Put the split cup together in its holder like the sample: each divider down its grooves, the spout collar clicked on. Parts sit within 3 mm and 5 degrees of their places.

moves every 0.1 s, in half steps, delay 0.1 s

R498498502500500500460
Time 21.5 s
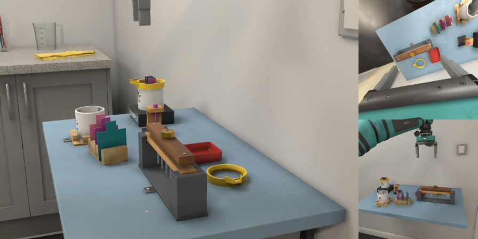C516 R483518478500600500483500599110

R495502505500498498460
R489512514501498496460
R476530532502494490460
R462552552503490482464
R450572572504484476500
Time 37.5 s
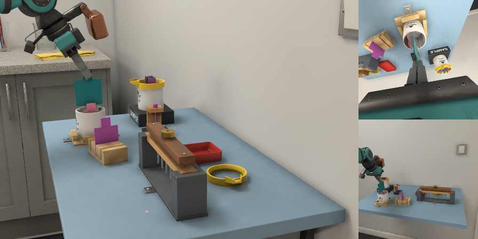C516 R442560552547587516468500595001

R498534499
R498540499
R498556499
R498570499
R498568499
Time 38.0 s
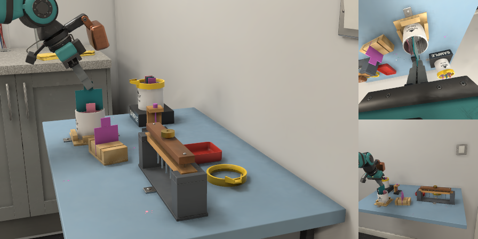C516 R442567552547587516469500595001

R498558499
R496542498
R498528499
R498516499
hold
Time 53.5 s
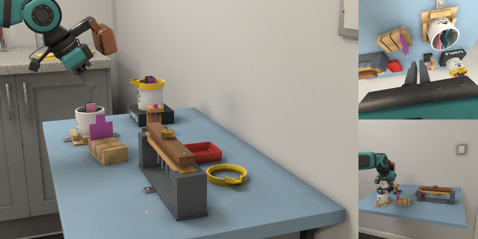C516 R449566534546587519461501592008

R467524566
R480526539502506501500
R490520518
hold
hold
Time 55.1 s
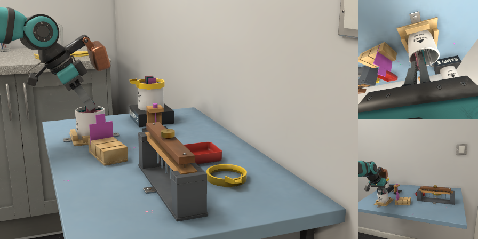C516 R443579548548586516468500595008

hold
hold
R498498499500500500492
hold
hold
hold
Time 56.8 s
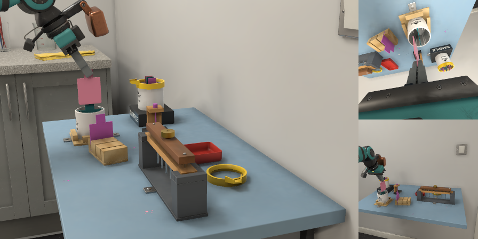C516 R443555548548586516468500595001

R480500546
R483526538
R490536524
R493530510
hold
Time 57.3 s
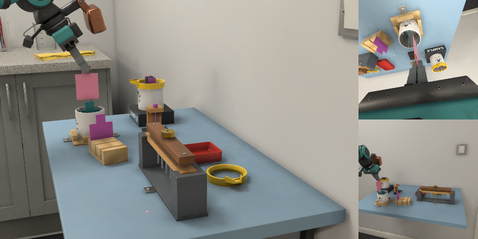C516 R440556556548586516468500595001

hold
R498500499
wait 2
R500506500500502500500
R500516500
R500524500498504499500
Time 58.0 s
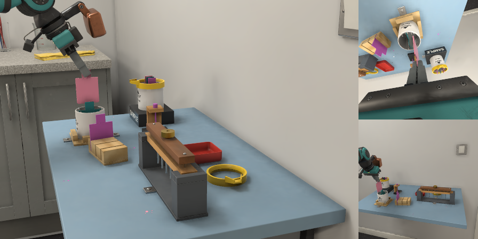C516 R440558556548586516469500595001

R498530499
R498534499
R498542499500500500500
R498556499
R498570499
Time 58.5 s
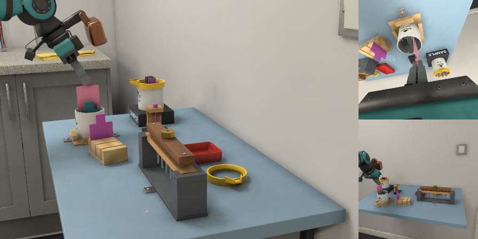C516 R440564556548586515470501595001

R498568499
R498558499
R498542499
R498530499
hold
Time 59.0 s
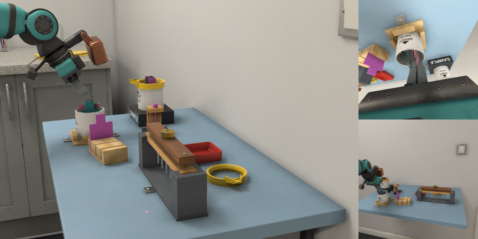C516 R440577556548586515470501595001

hold
hold
R498500499
hold
R498500499500500500510
R498500499500500500508
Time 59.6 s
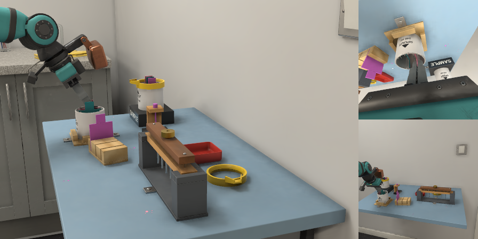C516 R440579556548586515470501595001

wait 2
R498496499
hold
R498488499
R498476499
R499456497500498500500
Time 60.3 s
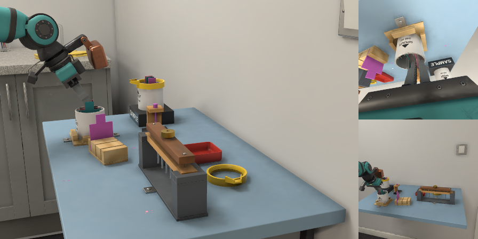C516 R440579556548586515470501595008

R500432494500496500500
R510424472500490500500
R523428436500484500500
R537450401500480500516
R547472376502482501500
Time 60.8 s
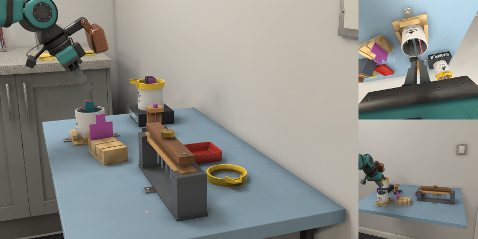C516 R443566548547587518463501593010

R550494371500484500500
R548510374500484500500
R539522396499486502500
R527530425499488502500
R514526459
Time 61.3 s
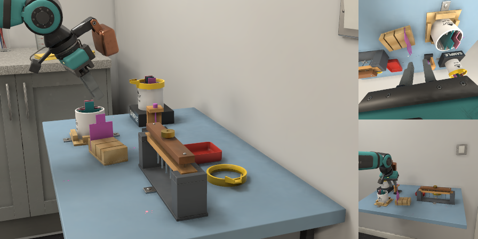C516 R452567527544587524453499588024

R505516482
R500506493498500499500
hold
hold
hold
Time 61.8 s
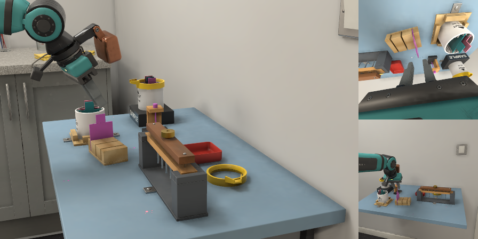C516 R453570523543587524452500588024

R499508502
R500520500
R500536500
R500546500
R498546499
R498540499
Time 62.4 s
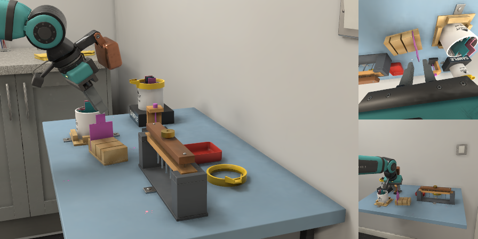C516 R453574523543587524452500588024

R498524499
hold
hold
hold
hold
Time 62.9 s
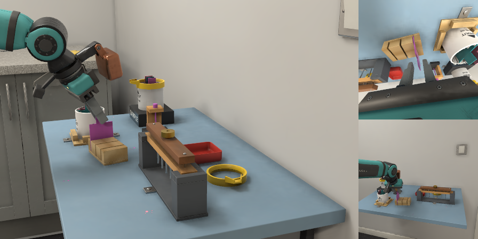C516 R453580523543587524452500588024

R498498499501500498476
hold
hold
hold
R499490502
R499478502
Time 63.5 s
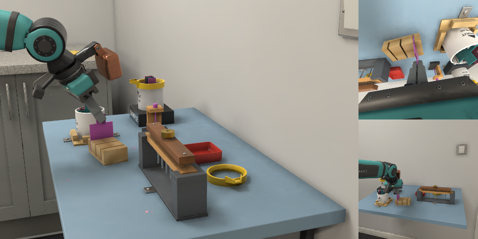C516 R453580523544587524452500588001

R497458501
R498438499
R493418507500504500500
R488404525500514500500
R474406553499520502500
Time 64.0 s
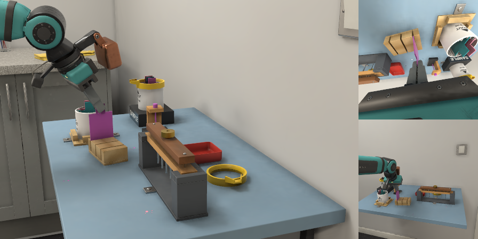C516 R453572523544587524452500588001

R460418581499524502500
R451436601500524500500
R447456608500522500500
R453480593500518500500
R468500564502514501500
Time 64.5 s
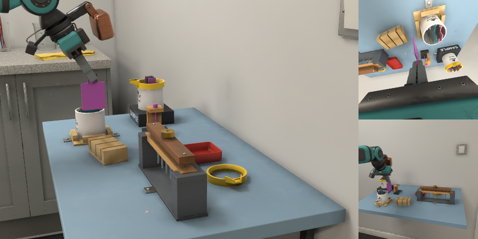C516 R446557539546587516466501594001

R482512536
R491512516
hold
hold
hold
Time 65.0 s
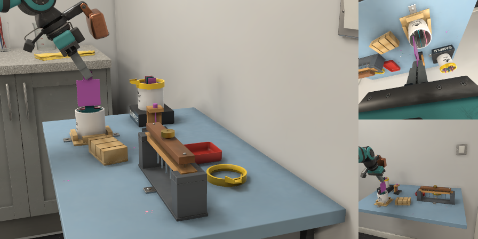C516 R442558547547587514472500596001

hold
R499506497500498500500
R501516498499498497500
R501524498
R499530497
R498534499
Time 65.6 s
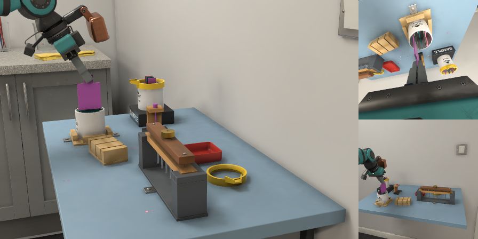C516 R443561547547587514471500596001

R498540499
R498556499
R498570499
R498568499
R498558499
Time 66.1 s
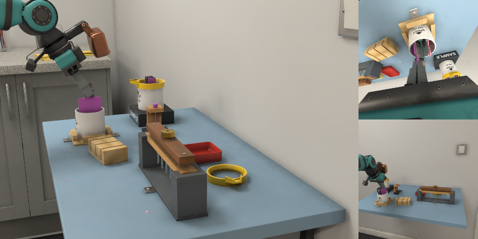C516 R443571547548587514471501596001

R496542499
R498530499
hold
R498508499
hold
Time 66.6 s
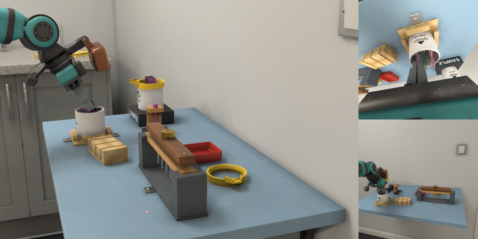C516 R443579547548587514471501596001

hold
R498500499499500502510
R498500499499500502508
hold
hold
hold
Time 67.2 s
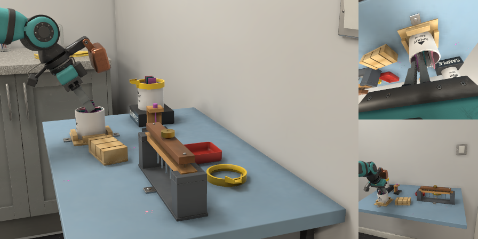C516 R443579547547587514471501596008

R500496500
R500488500
R498476499
R498458499500496500500
R499442497501488498500
R516434487501476498500
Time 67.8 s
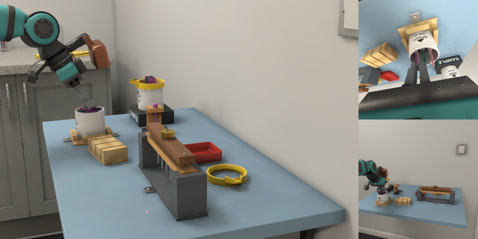C516 R443577547547587514470501596008

R539436469501458498500
R567448447501448498540
R590464430501444498540
R605476418501450498540
R612488409501456498540
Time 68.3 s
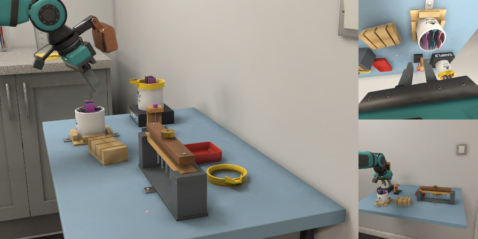C516 R451566541542587526447500585038

R615494406501460499540
R613498407501458499533
R613500407500454497500
R613500407500452497500
R613500407500450497500
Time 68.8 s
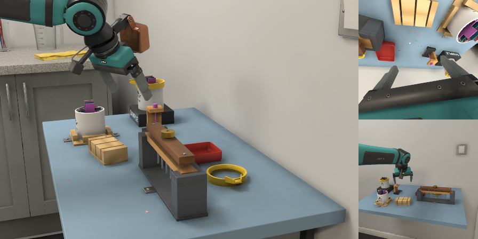C516 R474564523532586539423500564110

R612500407502450499500
R610502406502450499500
R610504406500452500500
R610508406500454500500
R608514407500454500500
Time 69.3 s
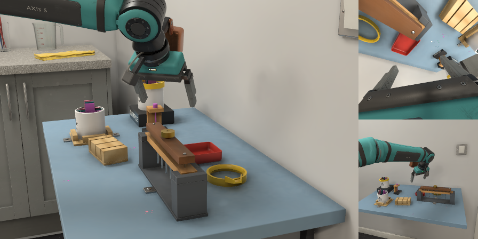C516 R497565504518586549406500534110

R607526410502450500500
R600542412502444500500
R590564423502448500500
R571584437500462500500
R551588457
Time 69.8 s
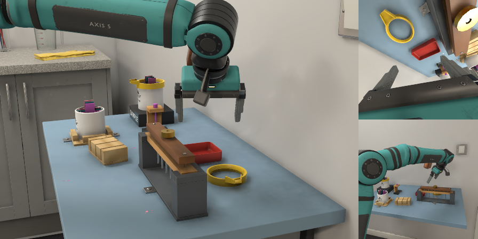C516 R518571486499585552400500499110

R526574478
R510552490
hold
R500510500
hold
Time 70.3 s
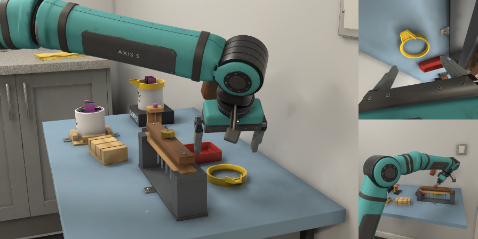C516 R525585480495585552400500490110

hold
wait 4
R497496504
hold
hold
hold
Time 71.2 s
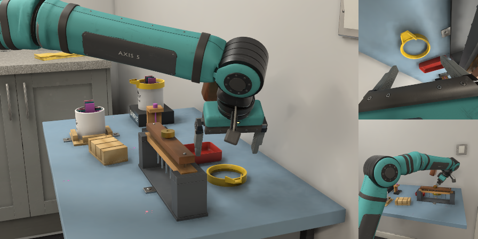C516 R525586480495585552400500491110

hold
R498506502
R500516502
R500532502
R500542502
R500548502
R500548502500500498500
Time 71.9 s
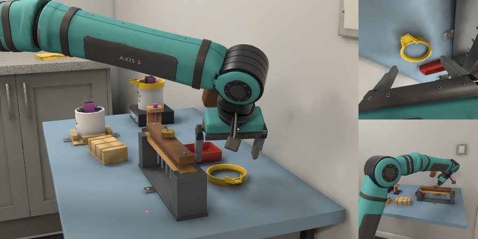C516 R525590480495585552400500491110

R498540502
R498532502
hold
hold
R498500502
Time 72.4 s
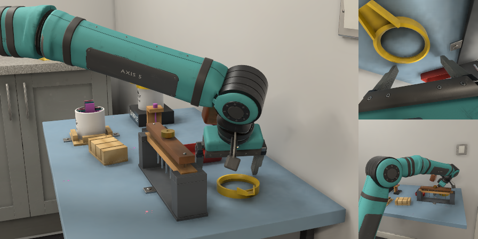C516 R525598480495585552400500491110

hold
hold
R498484502
R498468500
R499436496
R503414486498500500500
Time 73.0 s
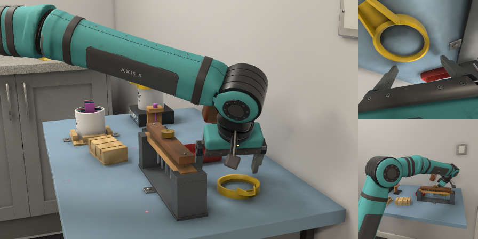C516 R525596480495585552400500490110

R511424455490500500500
R518454424482500499500
R521482419480500498500
R518496434484500499500
R509498463
